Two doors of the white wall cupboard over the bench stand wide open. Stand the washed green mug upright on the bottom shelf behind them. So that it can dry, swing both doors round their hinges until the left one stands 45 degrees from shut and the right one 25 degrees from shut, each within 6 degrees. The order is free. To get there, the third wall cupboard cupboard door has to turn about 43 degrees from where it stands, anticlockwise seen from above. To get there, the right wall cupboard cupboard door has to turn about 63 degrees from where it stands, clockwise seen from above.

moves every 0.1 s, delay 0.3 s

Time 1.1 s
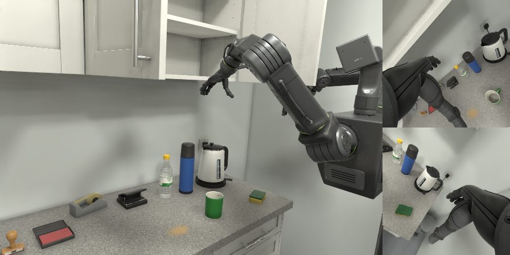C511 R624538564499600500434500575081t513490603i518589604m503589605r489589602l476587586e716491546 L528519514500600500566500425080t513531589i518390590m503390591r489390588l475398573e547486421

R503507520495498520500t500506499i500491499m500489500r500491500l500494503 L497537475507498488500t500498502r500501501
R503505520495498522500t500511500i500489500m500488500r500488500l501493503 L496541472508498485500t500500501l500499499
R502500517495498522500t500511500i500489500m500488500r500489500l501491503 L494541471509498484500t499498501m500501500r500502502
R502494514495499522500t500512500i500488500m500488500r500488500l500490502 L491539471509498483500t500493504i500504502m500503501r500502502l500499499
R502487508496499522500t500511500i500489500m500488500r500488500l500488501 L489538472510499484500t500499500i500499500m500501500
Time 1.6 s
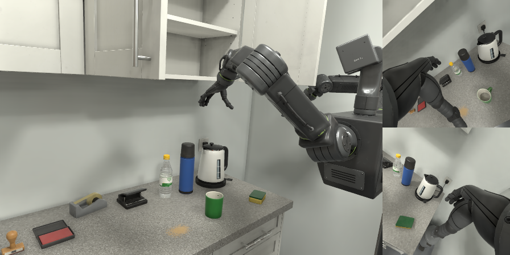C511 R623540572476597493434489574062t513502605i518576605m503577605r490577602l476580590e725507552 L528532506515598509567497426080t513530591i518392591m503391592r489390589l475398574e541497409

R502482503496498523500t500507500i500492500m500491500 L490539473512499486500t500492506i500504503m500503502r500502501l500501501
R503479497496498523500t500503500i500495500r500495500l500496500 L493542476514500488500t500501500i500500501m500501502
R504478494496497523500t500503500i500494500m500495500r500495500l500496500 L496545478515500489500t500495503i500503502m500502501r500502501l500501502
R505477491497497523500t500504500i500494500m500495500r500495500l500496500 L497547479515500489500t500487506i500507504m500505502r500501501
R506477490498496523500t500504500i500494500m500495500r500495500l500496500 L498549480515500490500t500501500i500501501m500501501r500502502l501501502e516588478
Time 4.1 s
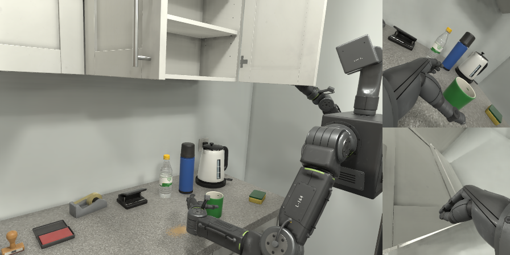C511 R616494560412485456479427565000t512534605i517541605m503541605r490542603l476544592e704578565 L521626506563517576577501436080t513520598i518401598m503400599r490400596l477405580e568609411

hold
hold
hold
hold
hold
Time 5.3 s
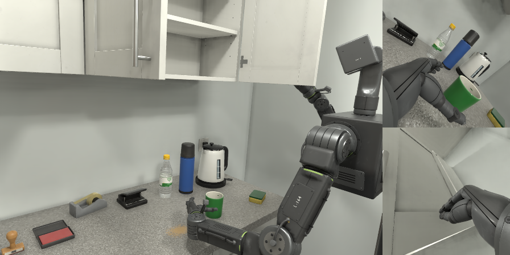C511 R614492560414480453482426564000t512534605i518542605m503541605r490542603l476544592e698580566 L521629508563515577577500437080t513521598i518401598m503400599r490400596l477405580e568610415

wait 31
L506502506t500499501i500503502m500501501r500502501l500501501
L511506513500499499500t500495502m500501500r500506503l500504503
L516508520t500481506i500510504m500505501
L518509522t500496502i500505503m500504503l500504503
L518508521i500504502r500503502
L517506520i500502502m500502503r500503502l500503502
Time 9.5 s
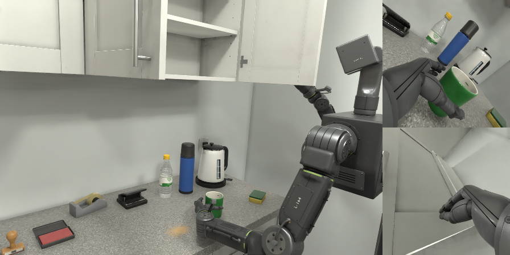C511 R614492560414480453482426565000t512534605i518542605m503541605r490542603l476544592e698580566 L530634520562514577578500437080t513514601i518410604m503407604r490408601l477412585e572613422

Lt500499500r500506500l500504503
Lt500502500i500497499m500500501r500499500l500500501
Lt500506499i500496499m500501501r500501500
Lm500503501r500505500l500502501
Lm500505500r500505500l500501501
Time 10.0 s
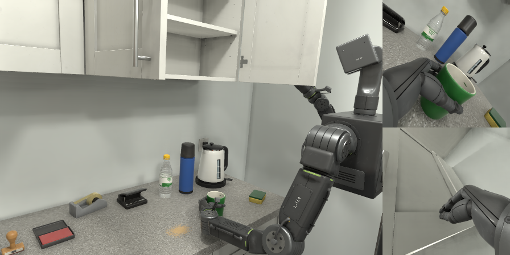C511 R614492560414480453482426565000t512534605i518542605m503541605r490542603l476544592e698580566 L533634524562514577578500437080t513508603i517417606m503410604r490414602l477414587e573613423

Lm500505500r500504500
Lm500505500r500505500
Lm500505500l500504502
Lm500505500r500505500
Lm500505500r499500500l500504502
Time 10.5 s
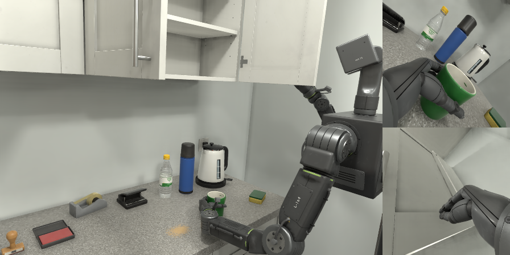C511 R614492560414480453482426565000t512534605i518542605m503541605r490542603l476544592e698580566 L533634524562514577578500437080t513513602i517412605m503415605r490418602l477415587e573613423

Lm500505500r500499500l500504502
Lm500505500r500499500l500504502
Lt500488504i500505502m500502500r500501500l500501500
Lt501468505i500515504m500506500r500504500
Lt502450500i499525503m500512499r500506500
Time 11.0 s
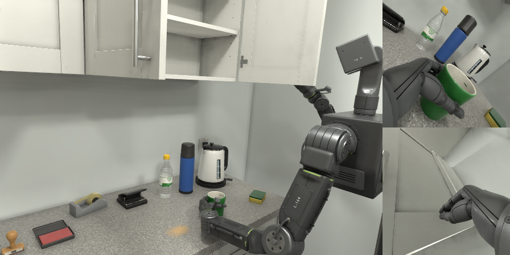C511 R614492560414480453482426565000t512534605i518542605m503541605r490542603l476544592e698580566 L533634524562514577578500437080t513513602i517412605m504422605r490420602l477422591e573613423

Lt502450497i499525502m500519498r500509500
L500498499t501451496i499526501m500522497r500510500l500500501
L500489499l500502501
L501478499t500451495
L500466499r501510500
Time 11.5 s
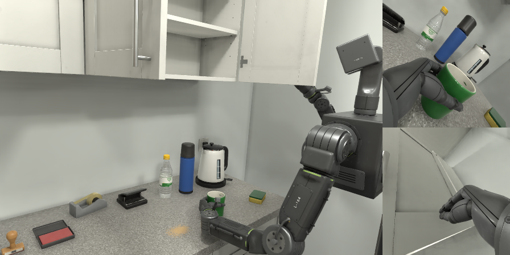C511 R614492560414480453482426565000t512534605i518542605m503541605r490542603l476544592e698580566 L533634524562514577578500437072t514504605i517419607m503421605r489421602l476421590e573613423

L499459498
L498454498
L496451499t499451495i501524500r501510500
L494449499
L492447499e472481488
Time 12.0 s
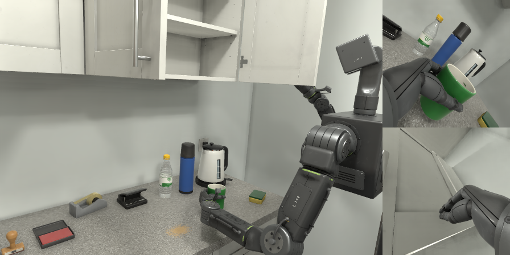C511 R614492560414480453482426564000t512534605i518542605m503541605r490542603l476544592e698580566 L532621524562515577578499437071t513505605i516420607m502421606r489422602l477425592e569611417

L491444499e470479489
L489442499501499500500e469477492
L487440498t501451496i500521500e469476495
L485439498
L484438498
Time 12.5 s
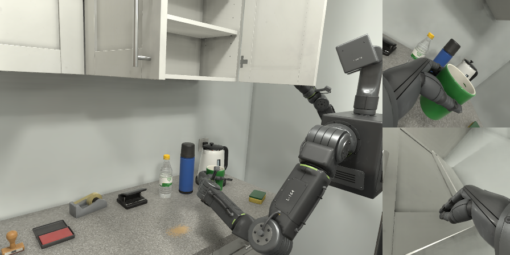C511 R614492560414480453482426565000t512534605i518542605m503541605r490542603l476544592e698580566 L529598524562515577578499438071t511505605i517422607m503422606r489422602l477425592e557602411

L483437499500499500500
L482437499
L481437498501498500500
L480437498
L479436498
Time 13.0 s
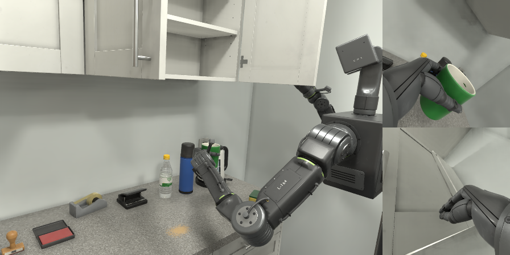C511 R614492560414480453482426565000t512534605i518542605m503541605r490542603l476544592e698580566 L521572524561515578579499439071t511505605i517421607m503422606r489422602l477425592e544591411

L479436498500499500500
L479436498
L479437498500498500500
L479437498t502452497m502520497r501511501
L480438498501498500500
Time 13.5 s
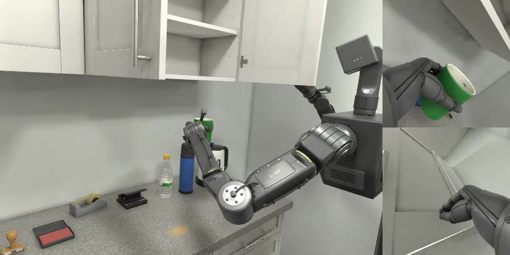C511 R614492560414480453482426565000t512534605i518542605m503541605r490542603l476544592e698580566 L512545524560515579580499440071t511505605i517421607m503422606r489422602l477424592e534578417

L481440498
L484446498r501509500
L486453498
L490463499
L492472499
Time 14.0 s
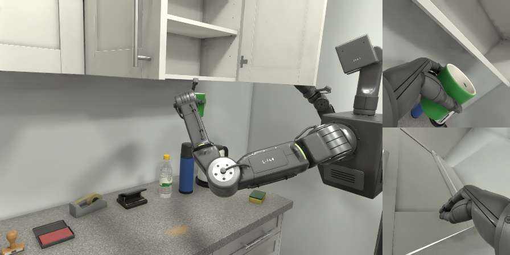C511 R614492560414480453482426565000t512534605i518542605m503541605r490542603l476544592e698580566 L502519523559514580581499441071t511506605i517421607m504422606r489422602l477424592e526564427

L496483499
L499491499501499500500
Lt503453497m500520497
L502498499500499500500
hold
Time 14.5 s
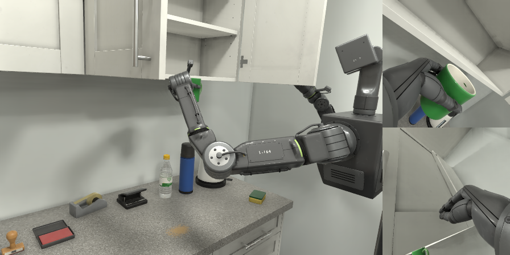C511 R614492560414480453482426565000t512534605i518542605m503541605r490542603l476544592e698580566 L499508523558514580581499441071t511506605i518421607m504422606r490422602l477424592e524557432

hold
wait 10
Lt503454497i499522500r500510501
hold
hold
hold
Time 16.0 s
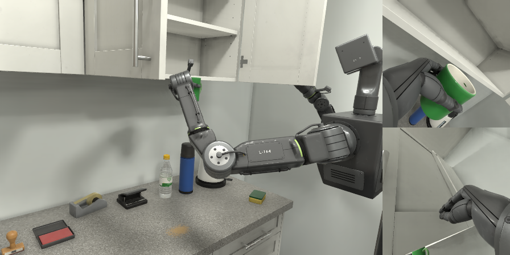C511 R614492560414480453482426564000t512534605i518542605m503541605r490542603l476544592e698580566 L499508523558514580581499442071t512506605i517421607m503422606r489422602l477424592e524557432

Lr501508500
Lt500454497
hold
hold
hold
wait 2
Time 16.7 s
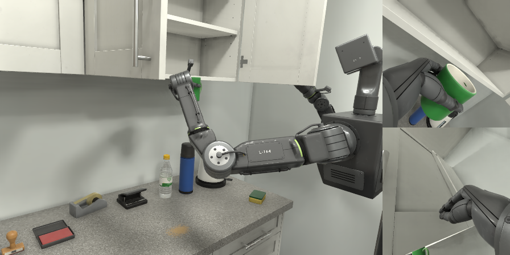C511 R614492560414480453482426564000t512534605i518542605m503541605r490542603l476544592e698580566 L499508523558514580581499442071t514506605i516421607m503422606r489422603l477424592e524557432

Lt499454497
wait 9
L499487496500497500500
L496474493500494500500
L492458489501490500500
L490447487501487500500
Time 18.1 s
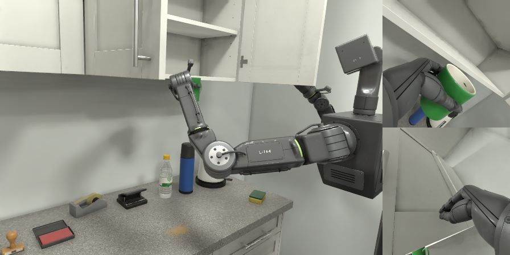C511 R614492560414480453482426564000t512534605i518542605m503541605r490542603l476544592e698580566 L499508523558514581581499442071t512506605i516421607m503422606r489422603l477424592e524557432

L487440486501485501500
L485438488500483501500
L479442495500482500500
L474450503501481500500
L469465515502481500500
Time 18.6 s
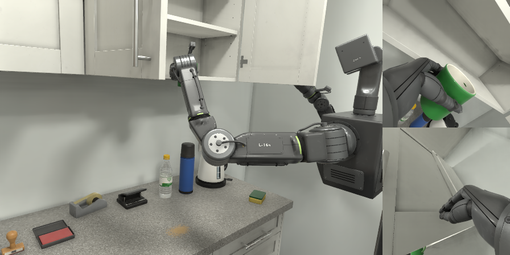C511 R614492559414480453482426564000t512534605i518542605m503541605r490542603l476544592e698580566 L493489519543514589590500456071t512506605i517421607m503422606r489422603l477424592e523543435

L467480525502482500500
L467494531502484500500
L468503532502486500500
L471507531502487500500
L474508529502488500500
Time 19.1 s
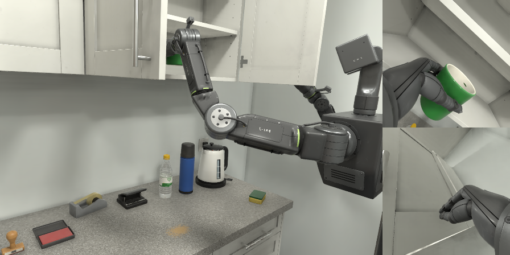C511 R614492560414480453482426565000t512534605i518542605m503541605r490542603l476544592e698580566 L479472524519513597598500481071t512506605i517421607m503422606r489422603l477424592e525528446

L478511526501490500500
L482513521501492500500
L488516514501494500500
L494517507e499509503
L498515502e497510497
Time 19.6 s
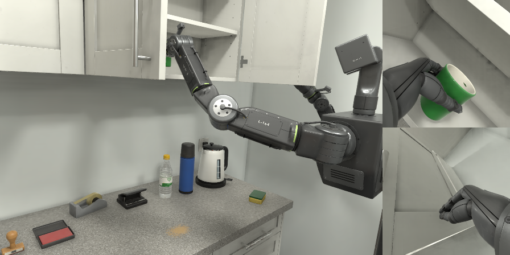C511 R614492560414480453482426565000t512534605i518542605m503541605r490542603l476544592e698580566 L466476536503511599600500497071t512506605i517421607m503422606r489422603l477424592e529525456

L500511499t500465501i500516501m501515499r501507500
L501506498t500488502i500506501m501505500r500502500l500499500
Lt500501500i500499500m500499500r500499500
Lt500501499i500499500m500499500r500499500
Lt499501499i500499500m500498500r500498500l500498499
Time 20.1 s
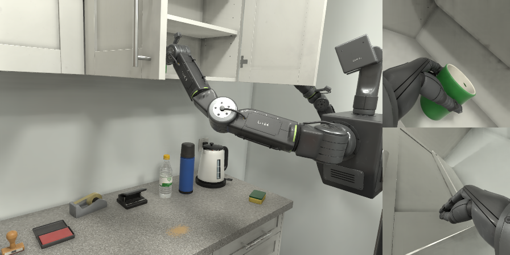C511 R614492560414480453482426564000t512534605i518542605m503541605r490542603l476544592e698580566 L463482540499510599600500501072t512506604i517421607m503422606r489422603l477424592e528528456

Lt499502499i500499500m500498500r500498500l500497499
Lt499506497i500494498m500493500r500493500l500494497
Lt499509495i500488495m500487497r500487498l500490495
Lt501507496m500488497r500488497l500491495
Lt501503498l500491495
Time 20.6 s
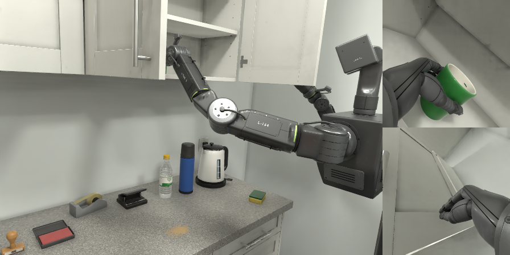C511 R614492560414480453482426564000t512534605i518542605m503541605r490542603l476544592e698580566 L463482540499510599600500501078t512509603i517418606m503419606r489419603l477421590e528529456

Lt503500501i501498499l500495497
Lt501498502r501499500
Ll499497498
Li500499500l499498498
hold
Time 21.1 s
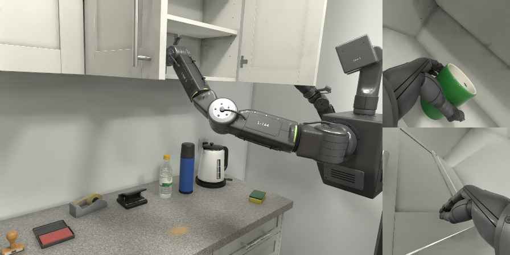C511 R614492560414480453482426564000t512534605i518542605m503541605r490542603l476544592e698580566 L463482540499511599600500501080t513516600i517407602m503406603r489406600l477412586e528529456

Ll500498498
Ll499496497
hold
L502499498
L503499498
Ll500498499
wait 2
Ll499498498
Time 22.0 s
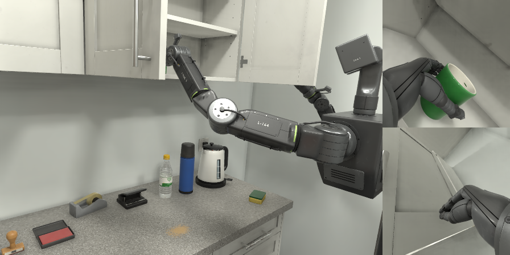C511 R614492560414480453482426564000t512534605i518542605m503541605r490542603l476544592e698580566 L463482539499511599600500501080t513515601i518406602m503406603r490405600l477411585e527529456

L501499497
L501498487
L500497475
L504495463504500500500
L509494457509501500500l500498499
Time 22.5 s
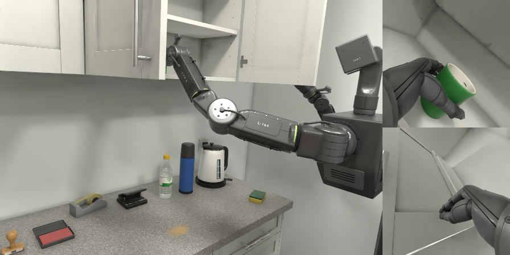C511 R614492560414480453482426565000t512534605i518542605m503541605r490542603l476544592e698580566 L463482539499511599600500501080t513515601i518406602m503406603r490405600l477410584e527529455

L515495459515503500500
L519497465519504500500i500501500
L521499472521505499500
L521502475522504499500t500497502i500503502m500503502r500503501l500502502
L518511471522503500500t500494502i500502501m500502500
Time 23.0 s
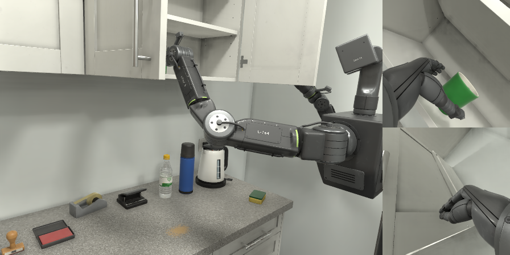C511 R614492559414480453482426564000t512534605i518542605m503541605r490542603l476544592e698580566 L467480523500496600600500500080t513515601i518406602m503406603r490405600l477409583e523540441

L514521465522501502500t500481504i500510503m500506501r500506502l500505503e505545465
L508532458521499503500t500496501i500506502m500504501e511552460
L502540454519497504500t500497501i500505501m500506502r500506501l500505503e516553462
L497546453517496504500t499500500i500501499m500509501r500506500l500505503
L493549454514494504500t500497500i500503499m500509500r500507500l500506503
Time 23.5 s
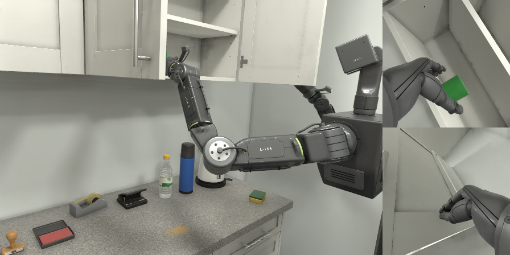C511 R614492560414480453482426564000t512534605i518542605m503541605r490542603l476544592e698580566 L474485509502465594600502498076t513503605i518417606m503411604r490411602l477413586e525558427

L490551456512493504500t500496500i500505499m500505500l500506503
L488552457511493504500t500493500m500506500r500507500
L486552457510492504500t500490500i500507499m500506500r500511500l500508502
L486552457509492504500t500493500i500509499m500508500r500512500l500505502
L485552456508492504500t500491500i500510500m500511501r500511500l500507501
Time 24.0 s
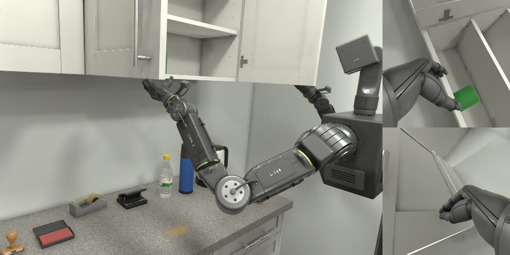C511 R614492560414480453482426564000t512534605i518542605m503541605r490542603l476544592e698580566 L471506489498447585599507507065t513500605i517424606m503420605r490420602l477421590e535580415

L484552456508492504500t500493500i500502500m500503500r500504500l500505500
L484550455508491504500t501477496i500509499m501506499r500503500l500506500
L484549454508491504500t500498500i500504500m500503500r500504500l500501500
L484547452507490505500t500498500i500509500m500509500r500509500l500506500
L484544449507490505500t499499501i500506500m500511500r500512500l500511500e513510495
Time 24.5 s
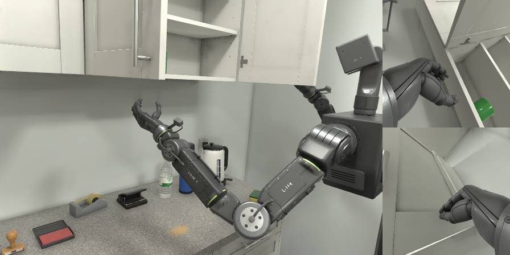C511 R614492559414480453482426564000t512534605i518542605m503541605r490542603l476544592e698580566 L464527470492437577597512520040t513485604i517434605m503431605r490433602l477431592e547592408

L484541446507490505500t500490500i500510500m500512500r500512500e510508497
L485536444507490506500t500497500i500505500m500505500r500505500l500504500e506504498
L486527440507489507500t500497500i500505500m500505500r500505500l500505500e501499496
L487517437506488508500t500498500i500505500m500505500r500505500l500505500
L489504435506488508500i500505500l500506500
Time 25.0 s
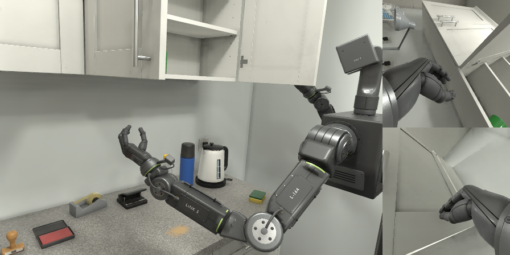C511 R614492559414480453482426564000t512534605i518542605m503541605r490542603l476544592e698580566 L457545448486429569592516535018t513476604i517446605m503445605r490447602l477441592e552596404

L491491435504489509500t500496500i500505500m500505500r500505500l500506500
L494477439503490509500t500496500i500505500m500505500r500505500l500506500
L496465443501492510500t500496500i500505500m500505500r500505500l500506500
L499455451499494510500t500496500i500506500m500505500r500505500l500506500
L501449458497496510500t500496500m500505500l500505500
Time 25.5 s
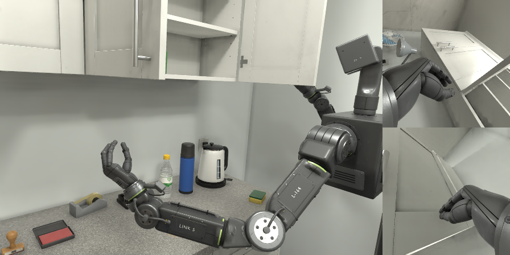C511 R614492559414480453482426564000t512534605i518542605m503541605r490542603l476544592e698580566 L452546421485423562583525550008t513473604i517453606m503451605r490453602l477450592e550591400

L502446470495498509500t500496500
L503444480493500508500t500495500
L505445490492503507500t500495500
L506448497491504507500t500494500i500501500m500501500
L506452503491505506500t501486494i499508497m500504498
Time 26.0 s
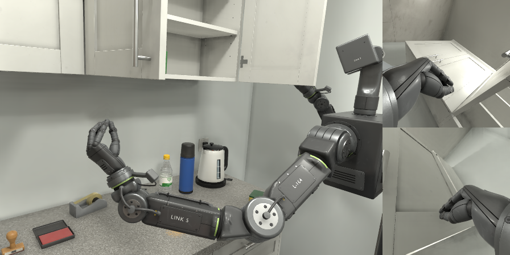C511 R614492559414480453482426564000t512534605i518542605m503541605r490542603l476544592e698580566 L452525405493425566576539552000t513468605i517458605m503458605r490458602l476456592e544577392

L506455506491505505500t503475487i499515493m501507496
L506459508492505504500t501489495i500507497m500503498
L506463509492505504500t502488495i500509496
L505468508493504503500t501499499i501503499m499500500
L505473506494504503500t501499499
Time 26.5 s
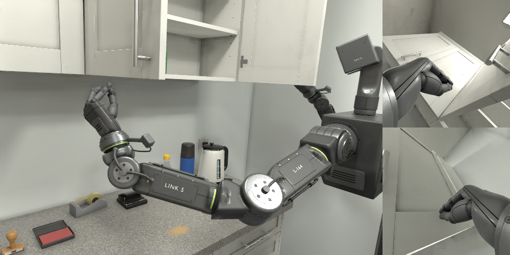C511 R614492559414480453482426564000t512534605i518542605m503541605r490542603l476544592e698580566 L454505406504435576575552541000t512462603i517457606m504459605r490458602l477456592e541562387

L504483504t501499499m501500500
hold
Lm501501500
hold
hold
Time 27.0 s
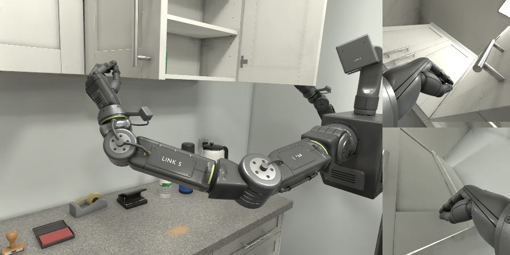C511 R614492559414480453482426564000t512534605i518542605m503541605r490542603l476544592e698580566 L455496408510441580575558533000t512464603i518457606m503459605r490458602l477456592e538553387

hold
hold
L503498501t500497499
hold
L503498501
hold
L503499500
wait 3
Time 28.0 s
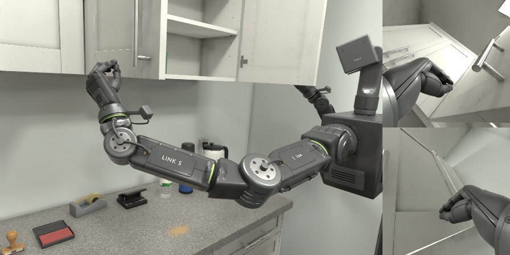C511 R614492559414480453482426564000t512534605i518542605m503541605r490542603l476544592e698580566 L455496409510441580575557533000t512465603i518457606m504459605r490458602l477456592e539554387

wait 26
R502500499 L503499501
R498499495501501500500 L507499504498500500500
R493499491503502500500 L511499508496500501500
R488499486504503500500 L516499511494501502500
R486499484505504500500 L520498514493501503500
R484499482506505499500 L523498516492501503500
R483499482506505499500 L525498518490501504500
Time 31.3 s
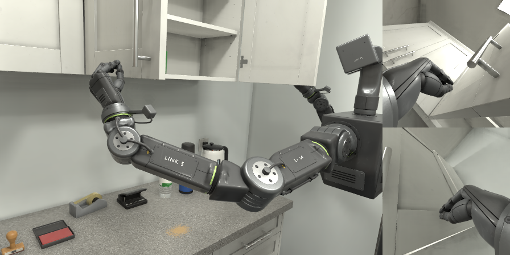C511 R611492557413482455483424563000t512534605i518542605m503541605r490542603l476544592e693581566 L458496411511444582575559530000t512465603i518457606m504459605r490458602l477456592e540556386

R479499480507505499500 L528497522489502505500
R474499478508506499500 L531497528487503506500t501491497i499507497m500503498
R469499478509507498500t501504499 L531497532487503506500t501497499i500504499m500501499
R467499478509507498500 L530498534486503507500i500503499
R465499480509507497500 L527497535486503507500t500499500
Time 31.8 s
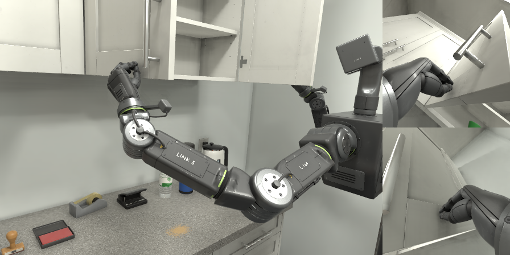C511 R602492549409487460487418556000t512534605i518542605m503541605r490542603l476544592e677583566 L468495421515457589572567520000t512464603i518457606m504459605r490458602l477456592e544561382

R464499482510507497500 L525497535487503507500
R463498484510507497500 L522497535488503506500
R463498486510506497500t501503499 L520497534488503506500
R463499489509506497500 L517497532489503506500t501497499i500501500
R463499491509506497500 L514497530490502506500
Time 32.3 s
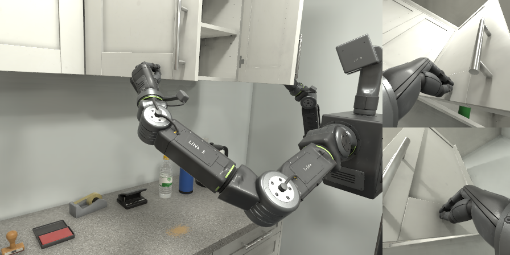C511 R586492540405495468489412545000t512535605i518542605m503541605r490542603l476544592e659581565 L479496436522477595566575503000t512465604i518459605m504459605r490458602l477456592e546560380

R464499494509506497500t501504499 L512497528491502505500
R465499496508506497500 L510498526492502505500
R467499499508505497500 L509498524492502504500
R470499500507505497500 L508498521493502504500
R473499501507504497500 L507498519494502504500
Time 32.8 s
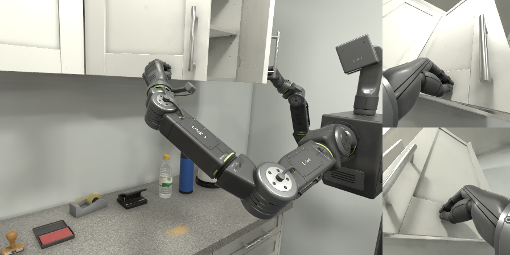C511 R569492536403503477489407534000t512534605i518542605m503541605r490542602l476544592e647575564 L484495449526494596560580489000t512464604i519458606m504459605r490458602l477456592e544555381

R475499502506504497500 L506498516495502503500
R477499503506504497500 L505498514496501503500
R479498504505504498500e491486501 L504498512496501502500
R481499504505503498500 L503499509497501502500
R484499504504503498500 L503499507497501502500
